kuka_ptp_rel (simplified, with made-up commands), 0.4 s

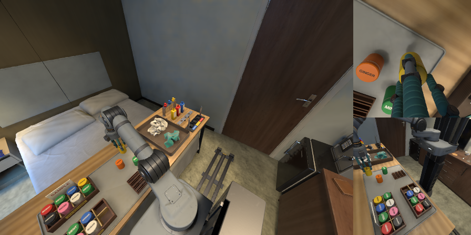R joints 12 -7 62 68 -15 58 -93, 684 -79 131, 1 0 -100, 95 -32 1, 50. Torso joints 846. Base. Camera -8 101 909, 46 -61 -65, -79 -61 0

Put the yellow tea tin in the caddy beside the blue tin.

PTP_REL {A1 -3.06, A2 -4.49, A3 -12.76, A4 20.87, A5 2.71, A6 -9.54, A7 9.71}
GRIP(41.1)
